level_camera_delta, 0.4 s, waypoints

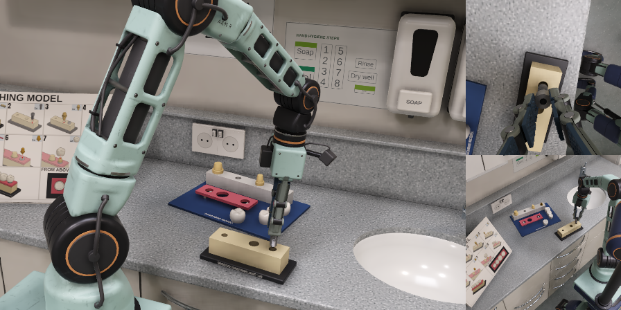R 106 521 931, -8 100 0, 1 0 -100, 19. Base. Camera 639, 1 37 93, 100 -4 0

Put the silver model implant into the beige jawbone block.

R500511500500500500481 B500500500
